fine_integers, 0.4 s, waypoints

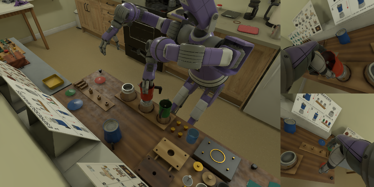R 461 -341 302, 0 0 -100, 100 0 0, 83, tips 15 -3 125, 24 96 125, 6 96 125, -10 40 66. L 414 -42 191, 1 3 -100, -73 -68 -3, 74, tips 16 -2 125, 23 -91 126, 6 -90 125, -11 -43 56. Base. Camera 865 512 832, -42 -58 -70, -81 59 0
46071,-34072,30205,22221,22182,46,8342,1520,-273,12471,2370,9556,12518,632,9581,12536,-1019,4043,6620,41371,-4173,19126,-28519,12450,-45,7376,1552,-179,12530,2325,-9116,12601,588,-8995,12546,-1074,-4283,5613,0,0,0

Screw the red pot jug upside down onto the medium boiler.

46081,-33966,30236,22221,22181,45,8365,1527,-321,12451,2376,9555,12549,642,9607,12540,-1020,4038,6555,41317,-4095,16244,-28546,12473,-42,5894,1732,-4220,12224,2244,-7182,12636,515,-6130,11932,-1026,-4268,5629,-8,-15,-2
